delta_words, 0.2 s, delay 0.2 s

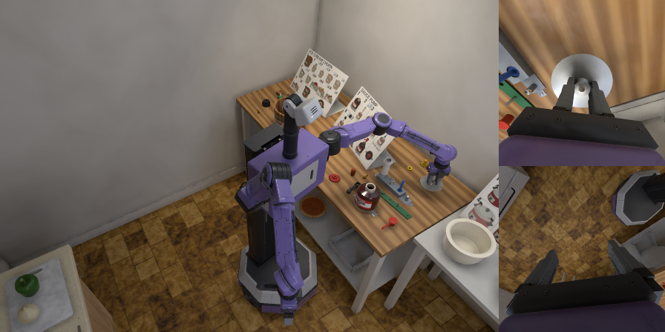R 77 1240 499, 0 100 0, 0 0 100, 94. L 888 1450 1221, 1 100 -1, 100 -1 -9, 29. Base. Camera 2335, -3 73 69, 100 4 0

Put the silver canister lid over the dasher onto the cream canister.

R right 0 L up 104 near 1 tipaway 0 close 10 B500500500
